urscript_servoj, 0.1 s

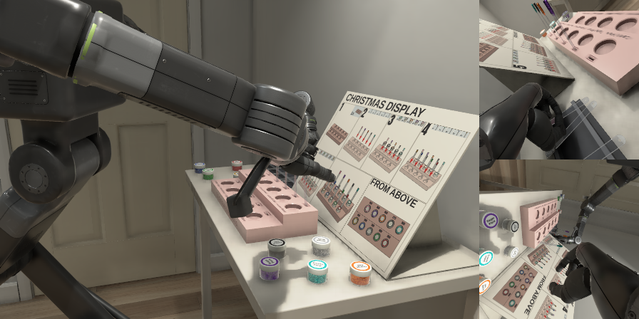R joints 97 59 -119 86 -6 46 8, 533 -217 177, 71 50 -50, -58 82 0, 12, tips 15 28 124, 15 66 126, 6 44 74, -10 41 65, -22 39 59. L joints 48 39 -47 69 88 -68 -63, 530 240 14, 0 0 -100, -29 96 0, 0, tips 17 -39 106, 19 -51 108, 7 -43 69, -10 -41 61, -21 -40 55. Torso joints 304. Base. Camera 488 -840 367, -13 96 -26, 99 13 0
servoj([1.6948, 1.0351, -2.0722, 1.5078, -0.1007, 0.8076, 0.1356]) # right
rq_move(224) # right
set_thumb([0.015, 0.028, 0.124]) # right
set_index([0.015, 0.066, 0.126]) # right
set_middle([0.006, 0.044, 0.074]) # right
set_ring([-0.010, 0.041, 0.065]) # right
set_little([-0.022, 0.039, 0.059]) # right
servoj([0.8424, 0.6849, -0.8254, 1.1975, 1.5416, -1.1911, -1.0981]) # left
rq_move(255) # left
set_thumb([0.017, -0.039, 0.106]) # left
set_index([0.019, -0.051, 0.108]) # left
set_middle([0.007, -0.043, 0.069]) # left
set_ring([-0.010, -0.041, 0.061]) # left
set_little([-0.021, -0.040, 0.055]) # left
set_torso([0.304])
set_base([0.000, 0.000, 0.0000])

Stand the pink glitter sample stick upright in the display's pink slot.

set_index([0.015, 0.066, 0.125]) # right
set_middle([0.006, 0.044, 0.075]) # right
set_ring([-0.010, 0.041, 0.066]) # right
set_little([-0.021, 0.039, 0.059]) # right
servoj([0.8457, 0.6756, -0.8258, 1.1746, 1.5434, -1.1938, -1.1118]) # left
set_thumb([0.017, -0.041, 0.105]) # left
set_index([0.020, -0.050, 0.107]) # left
set_middle([0.007, -0.043, 0.068]) # left
